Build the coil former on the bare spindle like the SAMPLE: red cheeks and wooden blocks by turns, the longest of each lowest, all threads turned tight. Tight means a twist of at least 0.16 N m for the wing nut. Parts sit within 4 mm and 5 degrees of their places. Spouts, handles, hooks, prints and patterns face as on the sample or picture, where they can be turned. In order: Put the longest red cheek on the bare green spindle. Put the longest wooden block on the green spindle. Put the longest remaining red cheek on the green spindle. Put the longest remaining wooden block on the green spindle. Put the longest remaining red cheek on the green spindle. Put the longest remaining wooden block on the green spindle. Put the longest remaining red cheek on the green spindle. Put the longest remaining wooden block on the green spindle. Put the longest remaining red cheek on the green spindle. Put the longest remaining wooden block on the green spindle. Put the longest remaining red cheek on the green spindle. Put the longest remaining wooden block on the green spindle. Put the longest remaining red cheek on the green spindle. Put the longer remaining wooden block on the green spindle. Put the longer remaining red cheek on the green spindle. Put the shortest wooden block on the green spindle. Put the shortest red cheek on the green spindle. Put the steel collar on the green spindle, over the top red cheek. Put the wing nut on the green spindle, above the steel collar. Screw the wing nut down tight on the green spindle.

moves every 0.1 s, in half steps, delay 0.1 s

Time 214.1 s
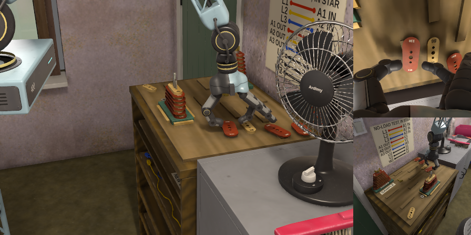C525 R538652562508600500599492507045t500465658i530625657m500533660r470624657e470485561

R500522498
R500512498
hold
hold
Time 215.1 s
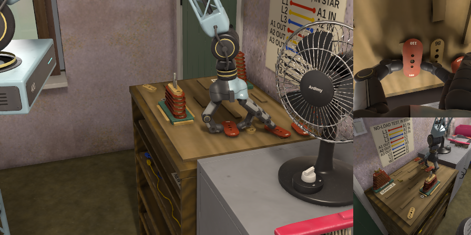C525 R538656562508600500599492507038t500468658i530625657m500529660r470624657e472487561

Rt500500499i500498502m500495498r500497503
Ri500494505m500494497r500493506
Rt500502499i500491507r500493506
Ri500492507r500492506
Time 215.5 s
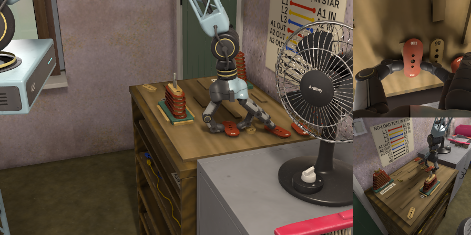C525 R538656562508600500599492507037t500469657i530621661m500529660r470620661e472487561

Ri500492506r500492506
Ri500492506r500492506
Rr500492505
hold
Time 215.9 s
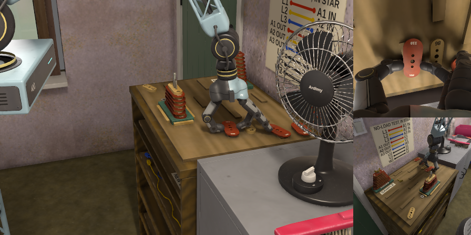C525 R538656562508600500599492507037t500469657i530612667m500529660r470612667e472487561

R500494500
R500484500i500499501r500495503
R495464503
R487442509502498499500i500500499r500495503e460458504
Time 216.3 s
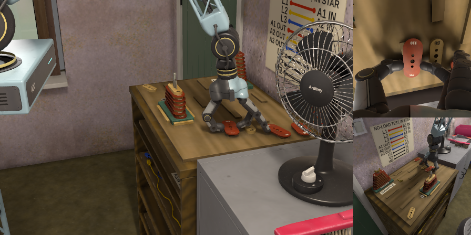C525 R538655562508600500599492507037t500469657i530609670m500529660r470606671e472486561

R474422520500496498500i500502498e442442508
R459416533500494498500e430436509
R448416543500492500500
R441420547500492500500
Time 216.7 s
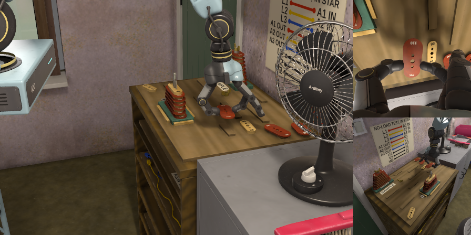C525 R533641566510600502599490509037t500469657i530605672m500529660r470601674e461475562

R440422551500490498500
R435428554500490498500
R433434555500490500500
R430440559500490500500
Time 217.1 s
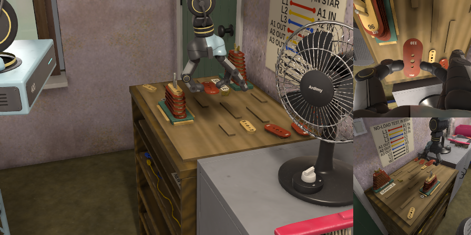C525 R519623577511599503598488517037t500469657i530605672m500529660r470601674e440460563

R427452562500488500500
R425468562500488498500
R428490558500488498500
R438512550500490500500
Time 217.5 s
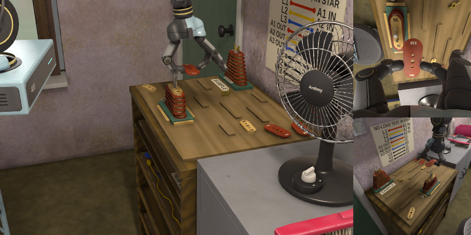C525 R506615588512599504596487523037t500469657i530605672m500529660r470601674e429455563

R455524538500492500500
R474528522
R485520509
hold
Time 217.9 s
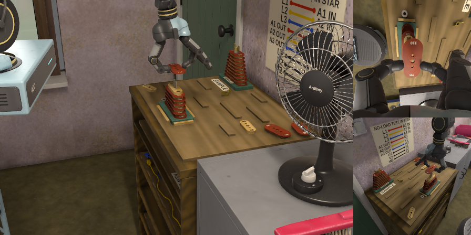C525 R495619597513599505595486529037t500469657i530605672m500529660r470601674e424456568

hold
hold
R502502500
R502504500502500500500
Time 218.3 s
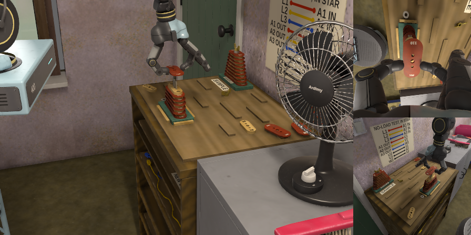C525 R495619597512599505595487529037t500469657i530605672m500529660r470601674e425456568

R502506500e505504503
R500508498
R498512500
R500512500
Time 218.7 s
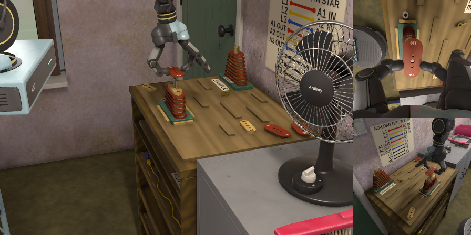C525 R495621597512599506595487529037t500469657i530605672m500529660r470601674e426457568

R500512500
R500510500
R500512500
R500512500
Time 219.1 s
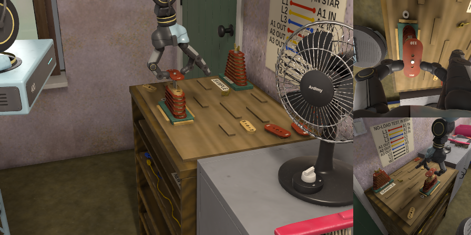C525 R495624597512599506595487529036t500469657i530605672m500529660r470601674e428458569

R500512500
R500512500
R500510498
R500506498
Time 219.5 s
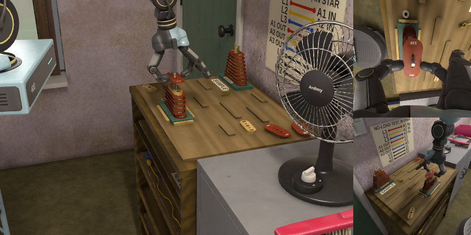C525 R495626597512599506595487529036t500469657i530605672m500529660r470601674e429459570

hold
hold
hold
R498508500494500499500
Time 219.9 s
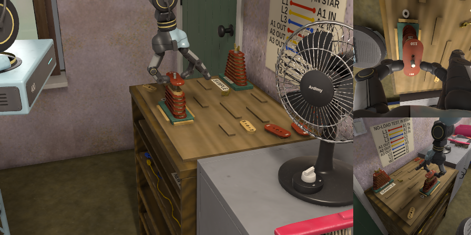C525 R495627597512599506595487529036t500469657i530605672m500528660r470601674e430459570

R500516502488500497500
R499528504487500495500
R500532502489500495500
R500528498492500498500
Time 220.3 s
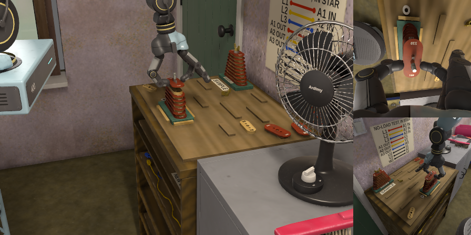C525 R495632597515599498594487530036t500469657i530605672m500528660r470601674e426465579

R500518500496500499500t500502500i500505497m500496499
Rt500501500i500502499m500499500
Rt500499500i500499500m500501500
Ri500498501
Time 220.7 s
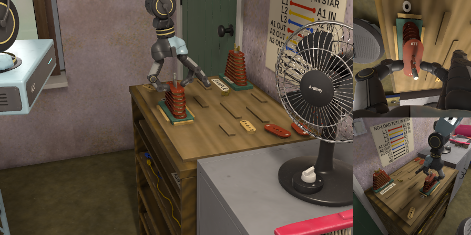C525 R495634597515599496594487530037t500469658i530607671m500529660r470601674e425467582

Rt500499500m500501500
Rt500498500i500497502m500502500
Rt500496500i500500501m500504500r500503498
Ri500501500
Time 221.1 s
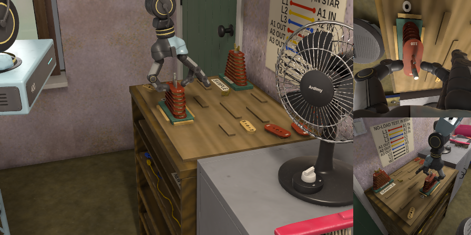C525 R495634597515599496594487530040t500467658i530604673m500530660r470601674e425467582

Ri500511493r500511493
Ri500513490r500515490
Ri500510493r500515489
Ri500510492r500512491
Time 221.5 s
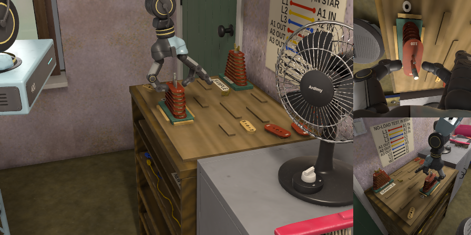C525 R495634597515599496594487530046t500464657i530613666m500533660r470613666e425467582

Ri500509493r500508494
Rr500505496
Rr500502498
R500498498i500504496
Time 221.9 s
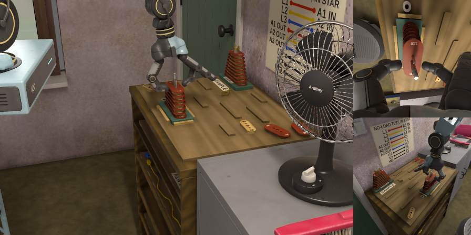C525 R495634597515599496594487530046t500464658i530622660m500533660r470622659e425467582

R500488498r500503497
R503476495i500503497r500503497
R509464480i500505496
R520458460501500502500i500504497m500498500r500504496
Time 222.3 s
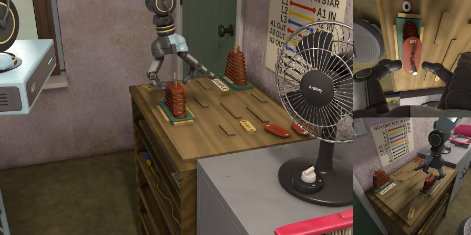C525 R496630595515599496594487530046t500464658i530622659m500533660r470620661e424464579

R540466438t500504500m500495500
R557482421501502504500
R568506418501502504500
R575522424503502505500r500504496e584516461
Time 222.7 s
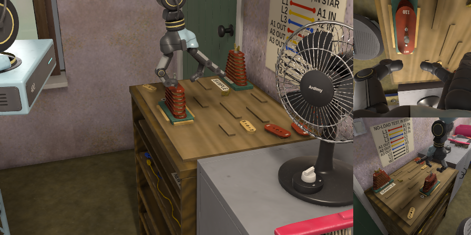C525 R506626581513599497595489529038t500467658i530624658m500529660r470620661e434461569

R581536434503504505500
R586546445503504505500t500502499i500501499m500497499
R591552457503502505500t500505499i500498502m500492498r500502499
R597552467503502505500t500501500i500502498m500501500r500503497
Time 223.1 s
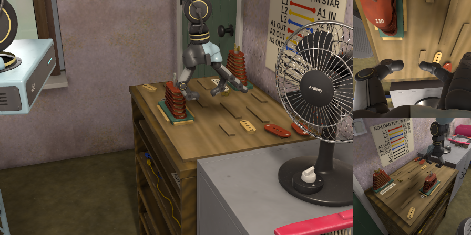C525 R521633571509600499596492527035t500468657i530623659m500527659r470619662e448466565

R600550480503502505500t500500501m500503501r500505496
R599552492503502503500r500504496
R593548499503502503500
R583542504
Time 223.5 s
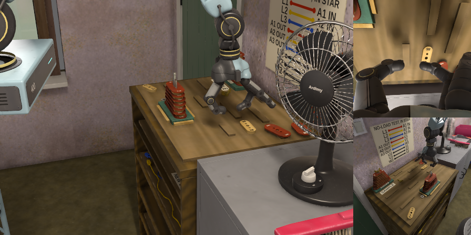C525 R543645567504600500597496526035t500469658i530623659m500528660r470624658e469484561

R562530507502502500500r500501499
R539518508e521534505
R517508504e507514504
Re502504500
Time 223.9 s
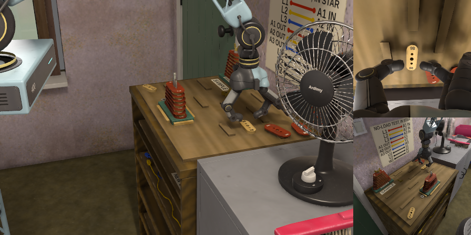C525 R553650568504600501597496525036t500469658i530623659m500528660r470624657e475492562

hold
hold
hold
hold
R500508500
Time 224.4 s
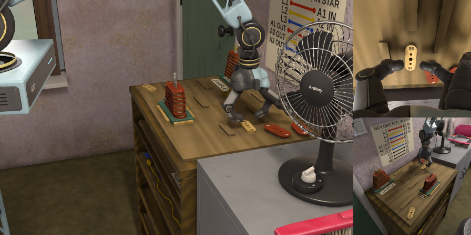C525 R553650568504600501597496525036t500469658i530623659m500528660r470624657e475492561

R498516500
R498524500
R500526500
R500522498
